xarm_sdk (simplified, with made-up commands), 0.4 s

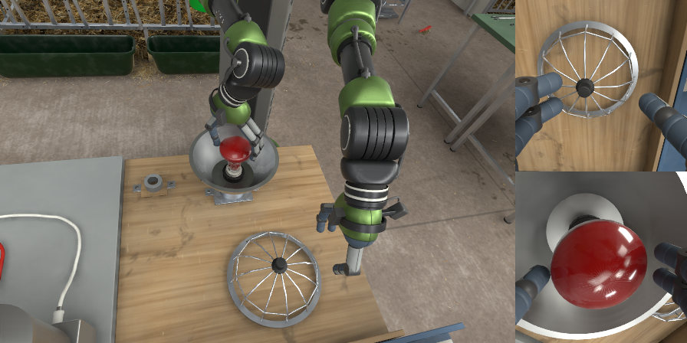R 547 133 171, 3 18 -98, 16 97 18, 87, tips 0 -52 146, 12 51 147, -12 51 146. L 750 384 213, 0 -1 -100, 92 38 0, 63, tips 0 41 145, 12 -40 147, -12 -40 147. Base. Camera 1019 250 715, -61 -7 -79, -26 96 12
right.set_servo_cartesian([547.2, 133.0, 171.2, 169.4, -0.3, 170.5])
right.set_gripper_position(584)
right.move_thumb(0.0, -52.4, 145.7)
right.move_index(11.5, 51.2, 146.8)
right.move_middle(-11.5, 51.4, 146.5)
left.set_servo_cartesian([749.6, 383.7, 212.8, -179.7, 0.4, 112.4])
left.set_gripper_position(427)
left.move_thumb(0.0, 40.6, 145.0)
left.move_index(11.5, -39.9, 146.7)
left.move_middle(-11.5, -39.8, 147.1)
base.move(0.0, 0.0, 0.0)

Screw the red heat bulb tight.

right.set_servo_cartesian([547.8, 132.5, 171.3, 170.0, -0.3, 232.5])
right.set_gripper_position(591)
right.move_thumb(0.0, -53.1, 145.6)
right.move_index(11.5, 52.3, 146.7)
right.move_middle(-11.5, 51.8, 146.5)
left.set_servo_cartesian([749.6, 383.6, 212.9, -179.7, 0.4, 112.4])
left.set_gripper_position(432)
left.move_thumb(0.0, 40.9, 145.1)
left.move_index(11.5, -40.4, 146.7)
left.move_middle(-11.5, -40.4, 147.2)
base.move(-0.1, 0.1, 0.0)
